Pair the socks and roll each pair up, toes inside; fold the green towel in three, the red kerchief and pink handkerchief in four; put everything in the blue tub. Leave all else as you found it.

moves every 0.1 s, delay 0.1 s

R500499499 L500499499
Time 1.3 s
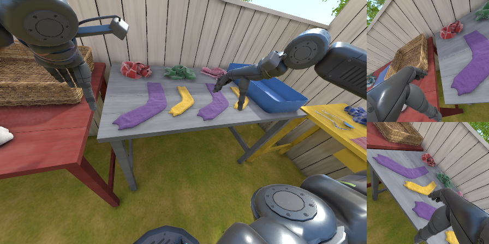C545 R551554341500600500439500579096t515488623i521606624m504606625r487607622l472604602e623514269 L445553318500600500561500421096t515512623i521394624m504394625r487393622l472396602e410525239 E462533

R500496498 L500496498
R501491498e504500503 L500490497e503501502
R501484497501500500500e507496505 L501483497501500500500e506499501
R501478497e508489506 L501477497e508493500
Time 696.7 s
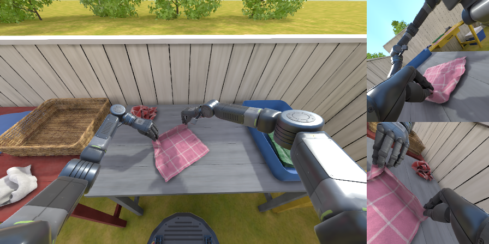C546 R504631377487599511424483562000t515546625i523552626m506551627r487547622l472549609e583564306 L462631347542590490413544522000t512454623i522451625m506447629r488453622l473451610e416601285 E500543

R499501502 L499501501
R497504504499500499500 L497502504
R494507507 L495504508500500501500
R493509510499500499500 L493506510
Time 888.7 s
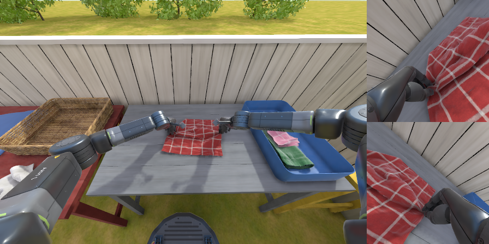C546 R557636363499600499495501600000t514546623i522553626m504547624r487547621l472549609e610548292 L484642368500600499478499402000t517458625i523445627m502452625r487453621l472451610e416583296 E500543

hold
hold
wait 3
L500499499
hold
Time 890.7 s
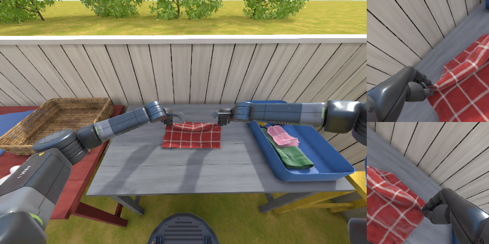C546 R552620366499600508494492600000t514546623i522553626m504547624r487547621l472549609e611542291 L480622369501600509486509401000t517458625i523444627m502452625r487453621l472451610e409577296 E500543

R492477504504500500500 L491477501504497500500
R492478503504500500500 L492478501504498499500
R492478503504500500500 L491478501504498499500
R491478503504500500500 L491478500504498500500
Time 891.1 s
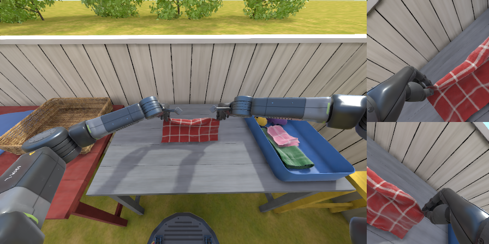C546 R549611367499599513494487599000t514546623i522552626m504547624r487547621l472549609e610539291 L477613369501599514490515402000t517458625i523444627m502452625r487453621l472451610e406574295 E500543

R491477503504500500500 L491478500504498500500
R492479502504500500500e496490501 L491478500503498500500
R492479502504500501500 L491478500503498500500
R491478502504500500500 L492478500504499499500
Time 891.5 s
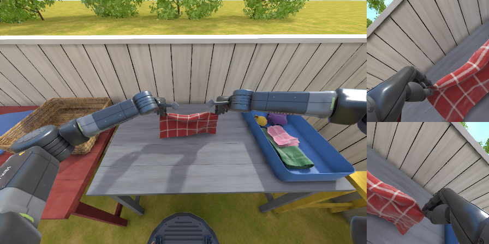C546 R546602369499598519494481598000t514546623i522552626m504547624r487547621l472549609e609536291 L473605370501598520493520402000t517458625i523444627m502452625r487453621l472451610e403571295 E500543

R491479502504500500500 L491479501504499499500
R491478502504500500500 L490479501503499500500e492489498
R492479502503500501500 L491480501503499500500
R493483501503500500500 L493483500503499500500
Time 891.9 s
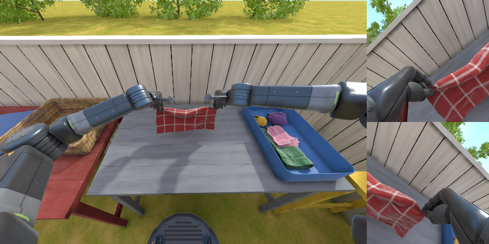C546 R542594371499597525494475597000t514546623i522552626m504547624r487547621l472549609e608533291 L470596371501597525495525403000t517458625i523444627m502452625r487453621l472451610e400568294 E500543

R495486501 L495486500
R497492500501500500500 L497493500501500500500
L499497500
L500499499
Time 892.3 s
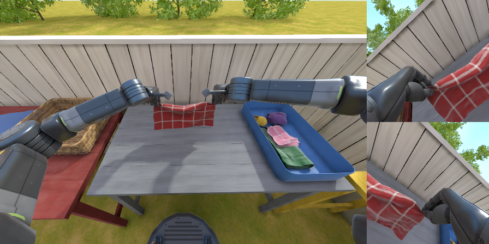C546 R540588372499596527494473596000t514546623i522552626m504547624r487547621l472549609e607531292 L467591371501596528495528404000t517458625i523444627m502452625r487453621l472451610e399565293 E500543

hold
hold
hold
hold
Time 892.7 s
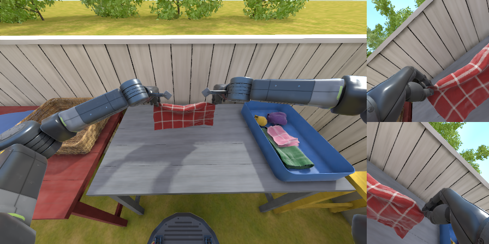C546 R540588372499596527494473596000t514546623i522552626m504547624r487547621l472549609e607531292 L467591371501596528495528404000t517458625i523444627m502452625r487453621l472451610e399565293 E500543

hold
hold
hold
hold
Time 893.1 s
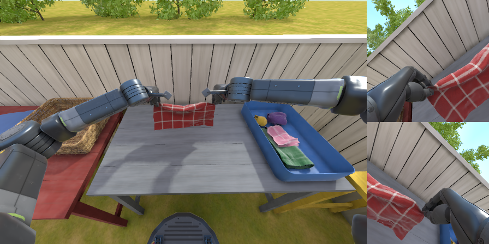C546 R540588372499596527494473596000t514546623i522552626m504547624r487547621l472549609e607531292 L467591371501596528495528404000t517458625i523444627m502452625r487453621l472451610e399565293 E500543

hold
R500500503 L500499503
R500502508e495500504 L499501508
R500505514e491500507 L499503514
R500507518 L498505518
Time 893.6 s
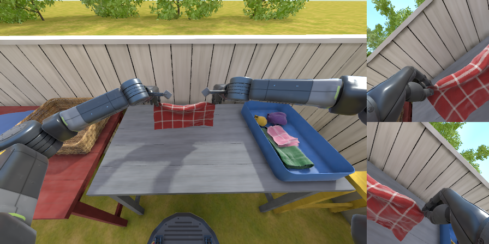C546 R540589373499596527494473596000t514546623i522552626m504547624r487547621l472549609e606531293 L467591373501596528495528404000t517458625i523444627m502452625r487453621l472451610e399566293 E500543

R500510519501500501500 L498507519
R501512518 L499509518
R500513516 L500511516
R500514515 L499513514
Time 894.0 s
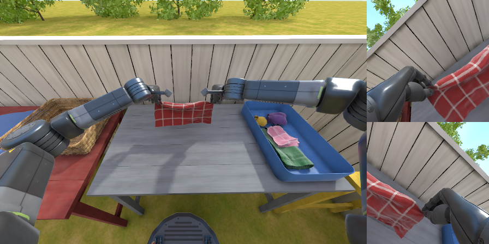C546 R540594381498596527494473596000t514546623i522552626m504547624r487547621l472549609e603534296 L467595381501596527495527404000t517458625i523444627m502452625r487453621l472451610e403567295 E500543

R500516513 L500515513
R500517511 L499516511
R501519507 L500518507
R500520502e494509505 L500519502
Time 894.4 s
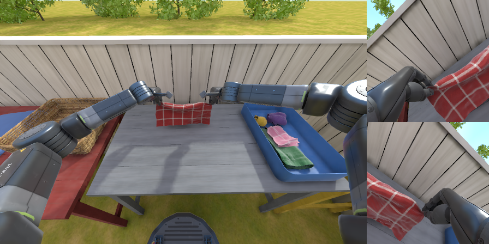C546 R540601387498596527494473596000t514546623i522552626m504547624r487547621l472549609e599539299 L466601387501596527495527404000t517458625i523444627m502452625r487453621l472451610e406570296 E500543

R500520496e497508503 L500518497
R500518492e501511501 L500518491e496507496
R500516486501501500500 L499515486
R500512482 L500511482501500500500
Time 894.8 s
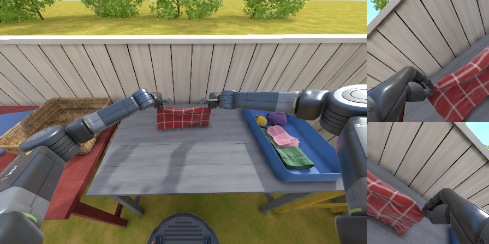C546 R540609387498596528494472596000t514546623i522552626m504547624r487547621l472549609e598542300 L467610386501596528495528404000t517458625i523444627m502452625r487453621l472451610e406573295 E500543

R500508478501500500500 L500508478
R500505477 L499505477501500500500
R500503477501500500500 L500503477501500500500
R500504476e509502494 L500503477
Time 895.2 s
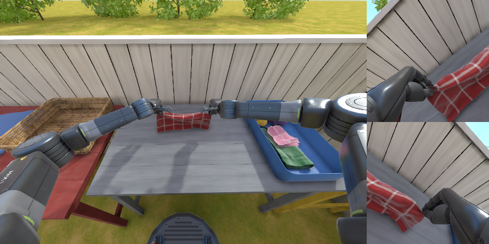C546 R540614379498596529495471596000t514546623i522552626m504547624r487547621l472549609e603546297 L466614378501596529495529404000t517458625i523444627m502452625r487453621l472451610e402576292 E500543

R500504476501500500500e507501495 L500503477501500500500
R500503477501500500500 L499504476501500500500i496524489
R499503477501500500500 L500503477501500500500
R500503477501500500500 L500503477501500500500
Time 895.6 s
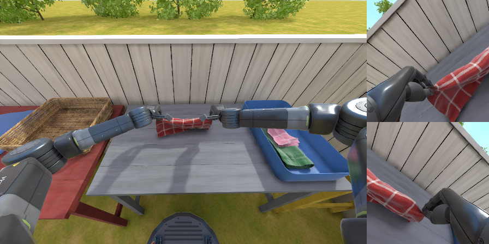C546 R541615369498595530495469595000t514546623i522552626m504547624r487547621l472549609e607547295 L467615369501595530495530405000t517458625i523444627m502452625r487453621l472451610e397578287 E500543

R500503476501500500500 L500503477501500500500e492502491
R500503477501500500500 L500503476501500500500e492501491
R500503477501500500500 L500502476501500500500e492502491
R500503476501500500500 L500503476501500500500e493504492
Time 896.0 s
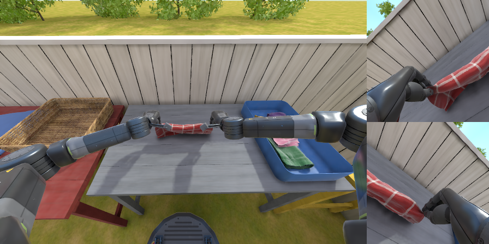C546 R541617360498595532495468595000t514546623i522552626m504547624r487547621l472549609e610549292 L467617360501595532495532405000t516457625i521444627m502452625r487453621l472451610e394580284 E500543

R500502476502500500500 L500502477
R499502477 L500502478501500500500
R499501481 L499501481501500500500
R500500486 L500500486501500500500
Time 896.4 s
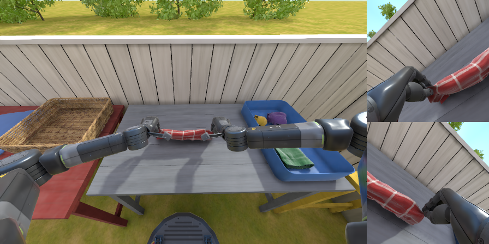C546 R541618351498594534495466594000t514546623i522552626m504547624r487547621l472549609e613551290 L467618350502594534496534406000t516457625i521444627m502452625r487453621l472451610e391582280 E500543

R500499493 L500500492
hold
hold
hold
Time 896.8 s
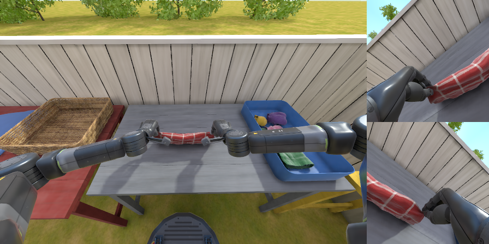C546 R541619347498594534495466594000t514546623i522552626m504547624r487547621l472549609e614552289 L467619347502594534496534406000t516457625i521444627m502452625r487453621l472451610e390582279 E500543

R500499499
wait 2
R500501496501500501500e500499500 L500501496
R500503492 L500504492
R500507487501500500500 L499507487501500500500
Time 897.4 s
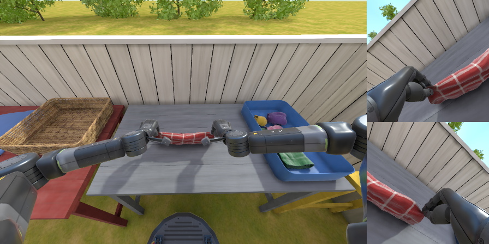C546 R541619347498594534495466594000t514546623i522552626m504547624r487547621l472549609e614552289 L467619346502594534496534406000t516457625i521444627m502452625r487453621l472451610e390582278 E500543

R500509484502500500500 L499509484
R500511483 L499511483501500500500
R501511484502500500500 L500511484502500499500
R500512485 L500512485
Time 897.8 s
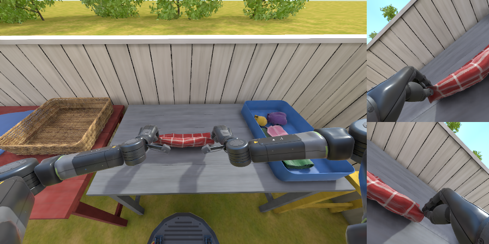C546 R541623341498593536495464593000t514546623i522552626m504547624r487547621l472549609e615556288 L466623341502594535496535407000t516457625i521444627m502452625r487453621l472451610e389585275 E500543

R500513486501500500500 L500513486501500500500e498505493
R500513486501500500500 L499513486501500500500e498504493
R500513485502500500500 L499513486502500500500
R500513485 L500513486
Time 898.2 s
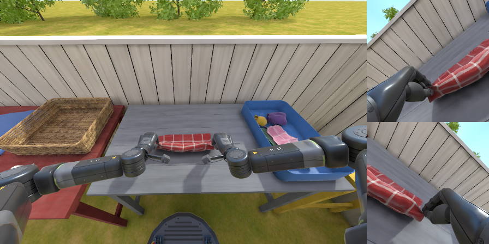C546 R541629336498593538495462592000t514546623i522552626m504547624r487547621l472549609e615561287 L466629335502593537496537407000t516457625i521444627m502452625r487453621l472451610e388588272 E500543

R500513486502500500500e498510500 L500513486501500500500
R500513486 L500513485502500500500
R500513486502500500500 L500512485502500500500
R500513486 L500511485502500500500
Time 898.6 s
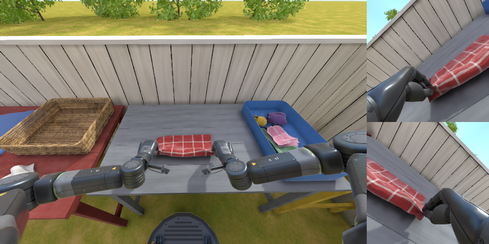C546 R541635330498592540495460591000t514546623i522552626m504547624r487547621l472549609e614565287 L466635330502592540496540408000t516457625i521444627m502452625r487453621l472451610e387591268 E500543

R499512486502500501500 L500511486
R500510488e502516493 L500509489501500500500
R500507491e503515491 L500507492501500500500
R500503496
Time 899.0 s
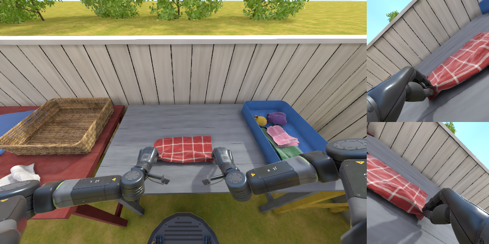C546 R541640324497591542495458590000t514546623i522552626m504547624r487547621l472549609e614572285 L466639324502591542496542409000t516457625i521444627m502452625r487453621l472451610e387594264 E500543

R500500499
L500500500
hold
hold
hold
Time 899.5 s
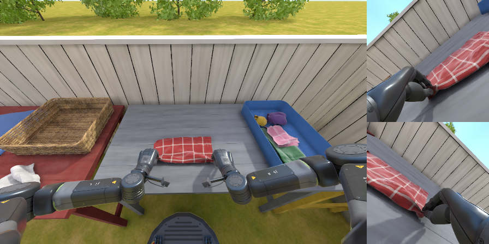C546 R541641323497591542495458590000t514546623i522552626m504547624r487547621l472549609e615574284 L466640323502591542496542409000t516457625i521444627m502452625r487453621l472451610e387595264 E500543

hold
R500500500 L500500500
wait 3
R500499500501500500500
R500499498502500500500 L500500498502500500500
R500500495504500500500 L499500495504500500500
R500500492506500500500 L499500492507500500500
R500501490508500500500 L499501489508500500500
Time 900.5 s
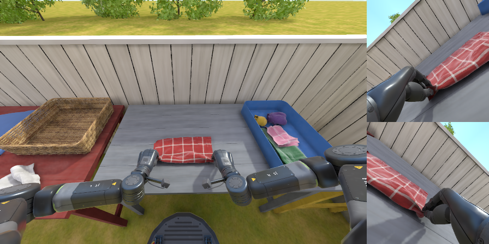C546 R541641323497590544495456590000t514546623i522552626m504547624r487547621l472549609e615575283 L466640323502590544496544410000t516457625i521444627m502452625r487453621l472451610e387596263 E500543

R500500490509500500500 L499501489509500499500e500505492
R500501490509500500500e499516493 L500501490509500499500
R500501490509500500500e500517490 L500501491509500499500
R501501490509500500500e500517489 L500501490509500500500
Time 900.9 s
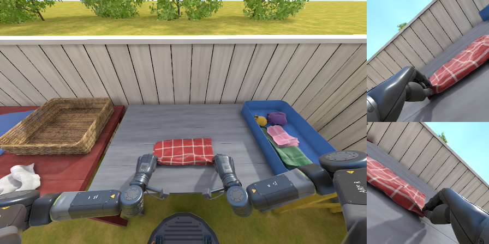C546 R541641319497583555495445583000t514546623i522552626m504547624r487547621l472549609e614580281 L466640319503583555496555417000t516457625i521444627m502452625r487453621l472451610e387598259 E500543

R500500492508500501500e500514490 L500500492507500500500
R500500494505500501500e500510492 L500501494505500500500
R500500498503500501500e500505495 L500500498
R500500500501500500500e500503498
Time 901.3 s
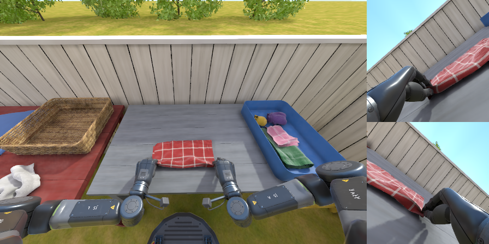C546 R541641316496577564495436577000t514546623i522552626m504547624r487547621l472549609e614586278 L466641316503577564496564423000t516457625i521444627m502452625r487453621l472451610e387600257 E500543

hold
hold
hold
hold
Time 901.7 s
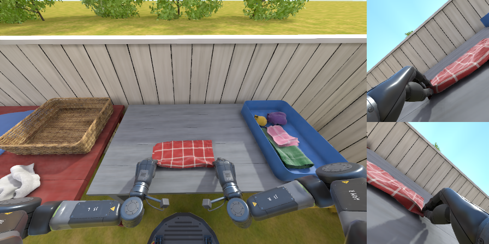C546 R541641316497576564495435576000t514546623i522552626m504547624r487547621l472549609e614587277 L466641316503577564496564423000t516457625i521444627m502452625r487453621l472451610e387600256 E500543

hold
hold
L500500501
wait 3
R500499499t505526486i497482492m501496497r500503501l500503500 L500498499t503469484i498521491m503506496r500497501l500498500
R500498498t503506496i498498498m500509500r500508500l498511502 L500498497t501490494i500504497m501495499r500492501l498489501
R500497497t501482501i499516500m499521502r498527502l499523501 L499498497t498515500i498485500m500479501r499474502l499476501
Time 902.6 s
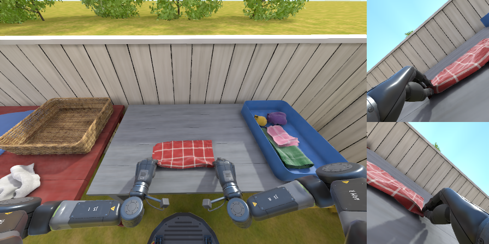C546 R541641316497576564495435576000t514546623i523552626m504548624r487548622l472550609e614587277 L466640315503577564496564423000t518457625i525444627m504452625r487452622l472450610e387600256 E500543

R500497496t501473501i500522499m500523502r499528501l500523500e503503493 L499498497t497523501i495481499m500473502r500475501l500477500
R500497496t502469502i499521499m500515501r501519500e504504491 L500497497t498529501i497481499m501478500r501484499l501486499
R501498497t500483500i499512499m500510499r502507498l502508499e504503492 L500497496t499517500i499491499m501490499r501492498l502493499
R501497497t500495500i499504500l501505499e502502495 L500497497t500506499l501495499
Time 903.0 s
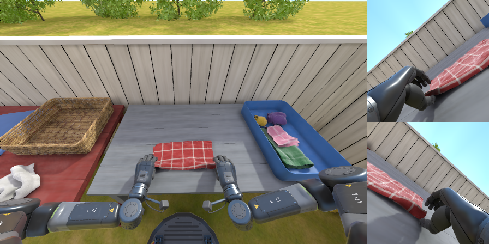C546 R541640314497576564495435576037t515520624i521574625m504570626r487575623l472574610e615588275 L466640314503577564496564423039t515479625i521426626m504425626r488428622l471427610e387600256 E500543

R500498497t500499500 L500497497
R500497497i500499500m500502500 L500497497
R500497497 L499498497
R500497497 L499498497
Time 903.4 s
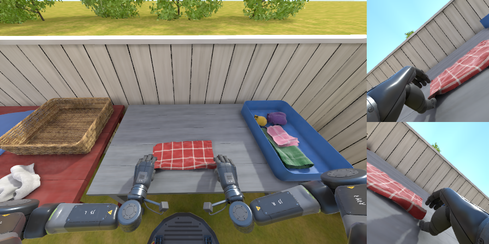C546 R541639313496576564495435576043t515518624i521576625m504575625r488576621l472578609e616588273 L466639313503577564496564423042t515482624i521424625m504424625r488424621l472422609e387600255 E500543

R500498497 L500498497
R500498497 L500497497
R500497497 L500497497
R500497497 L500498497
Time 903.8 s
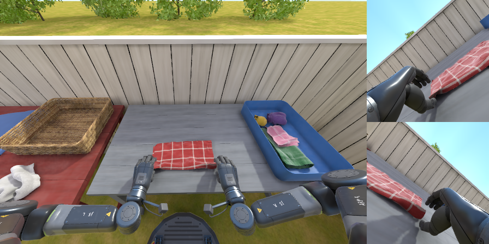C546 R541638311496576564495435576043t515518624i521575625m504575625r488576621l472578609e617588273 L466638311503577564496564423042t515482624i521424625m504424625r488424621l472422609e386600255 E500543

R500497498 L500498497
R500498499
hold
hold
R501492501498499500500 L500492499499501500500
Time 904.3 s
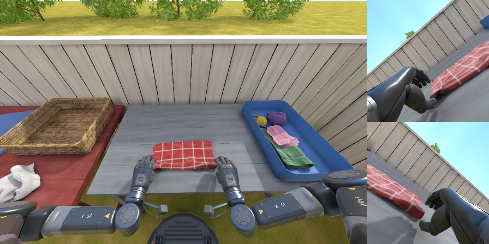C546 R541637311496576564495435576043t515518624i521575625m504575625r488576621l472578609e617588273 L466637310503577564496564423042t515482624i521424625m504424625r488424621l472422609e386600254 E500543

R501484503496497500500 L499484498497502500500
R502475506493494499500 L498475499495503500500
R502471508491492499500e519464497 L497471500493505500500
R501476508491490498500 L498475503492509501500
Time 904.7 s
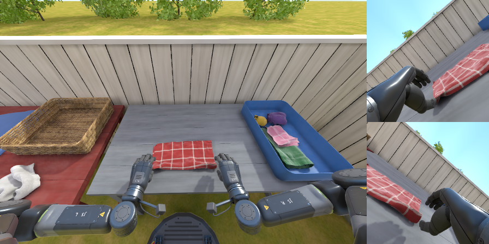C546 R542633311495579561493438579043t515518624i521575625m504575625r488576621l472578609e621582272 L466633310504579562495562422042t515482624i521424625m504424625r488424621l472422609e384596254 E500543

R499486508492488498500 L500482507492513502500
R498492509492487497500 L501487512492514503500
R497493509492486497500 L501489515492514503500e487467507
R496494509493486497500 L501491518492514503500
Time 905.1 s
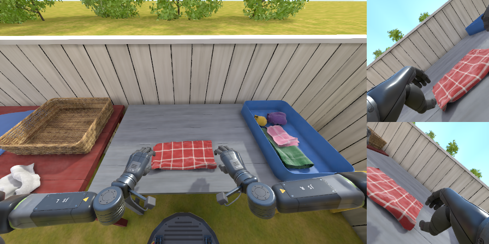C546 R541625314489587548476451584043t515518624i521575625m504575625r488576621l472578609e628569269 L466624312511586550479551417042t515482624i521424625m504424625r488424621l472422609e377585256 E500543

R495495508493487498500 L501492520492514503500
R494496507492487498500 L502493521492514503500
R493496506492487497500 L503494521492515503500
R493497505493487497500e499481506 L503496519492515503500
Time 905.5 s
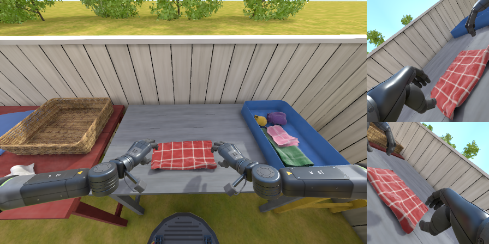C546 R539623317484592535458461582043t515518624i521575625m504575625r488576621l472578609e630560267 L466621319516592537460540418042t515482624i521424625m504424625r488424621l472422609e374573259 E500543

R493498503494486497500e497480508 L504498518492514503500
R492499502495486496500e495482511 L505499516494514504500
R490499501495486496500 L507500515495515504500
R489499501496486496500 L508499515496515504500
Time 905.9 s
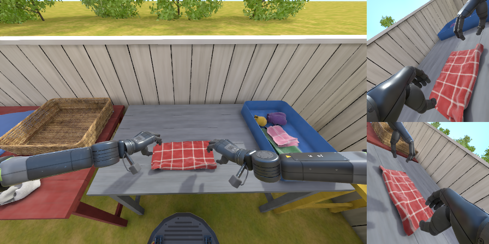C546 R536623318483596524440471575043t515518624i521575625m504575625r488576621l472578609e629553271 L468620326517596523441529425042t515482624i521424625m504424625r488424621l472422609e375565265 E500543

R488499501496485495500e490485516 L510499514497515504500
R487500500496485495500e487486518 L511500513497516505500
R485499500497486496500e485483520 L513501513496516505500
R484500500497486496500e480482523 L514501513496515505500
